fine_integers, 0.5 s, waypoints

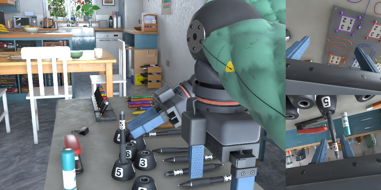R 747 -302 111, 88 0 -48, 0 100 0, 32. L 693 -31 118, 0 0 -100, 0 100 0, 110. Camera 869 287 345, -22 -94 -25, -97 23 1
74685,-30167,11130,-16,20664,-29,3176,69332,-3118,11775,0,-31394,-35,11000

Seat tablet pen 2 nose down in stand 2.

72432,-30179,12158,-15,20677,-30,3176,69336,-3093,11773,3,-31405,-20,11000
